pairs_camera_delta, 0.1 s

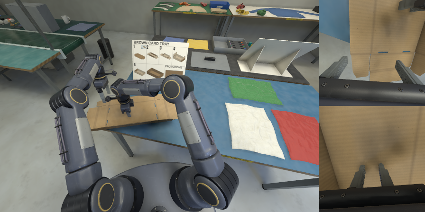R -197 45 742, 0 62 79, -16 -77 61, 30. L -348 -65 751, 4 83 56, 14 55 -82, 110. Base. Camera 625, 0 -62 -78

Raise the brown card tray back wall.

R: position x=+0 y=+7 z=+8 rotation rx=-0.1 ry=+0.1 rz=-0.1 grip=-2 | L: position x=-2 y=+6 z=+22 rotation rx=-3.1 ry=+0.1 rz=-0.7
